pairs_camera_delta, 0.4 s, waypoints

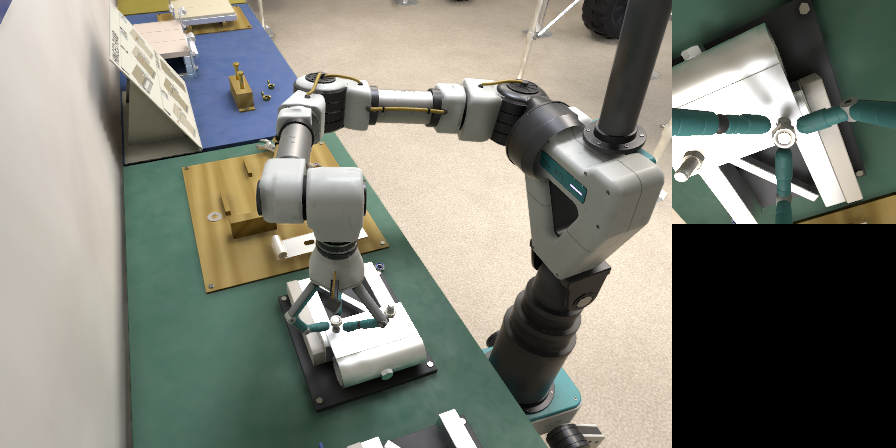R 0 183 810, 0 75 66, -83 -37 41, 25, tips 0 -19 167, 16 10 167, -16 9 167. Base. Camera 730, 0 -75 -66

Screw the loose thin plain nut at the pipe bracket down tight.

position x=+0 y=+0 z=+0 rotation rx=+0.1 ry=-46.9 rz=-41.8 grip=+1 thumb thumb_x=+0 thumb_y=+0 thumb_z=+0 index index_x=+0 index_y=+0 index_z=+0 middle middle_x=+0 middle_y=+0 middle_z=+0 | base forward=+0 left=+0 turn_left=+0.0
